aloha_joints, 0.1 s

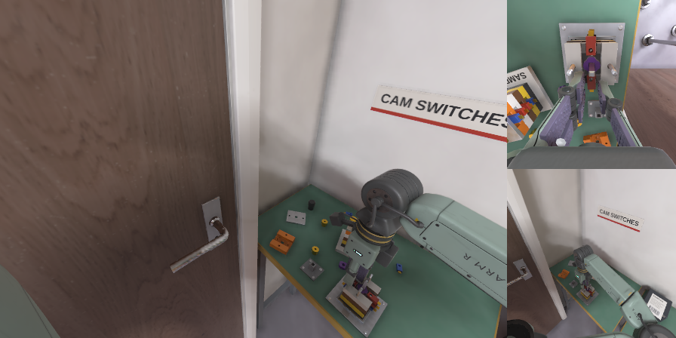R joints 66 99 -75 129 -74 96 -7, 581 -1 80, 0 0 -100, -95 31 0, 18. Torso joints 619. Base. Camera 231 48 549, 70 46 -55, 54 -84 0
[1.153, 1.719, -1.312, 2.258, -1.292, 1.675, -0.116, 0.15, 0.619, 0.000, 0.000, 0.000]

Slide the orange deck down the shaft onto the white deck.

[1.116, 1.734, -1.302, 2.242, -1.276, 1.677, -0.105, 0.15, 0.619, 0.000, 0.000, 0.000]
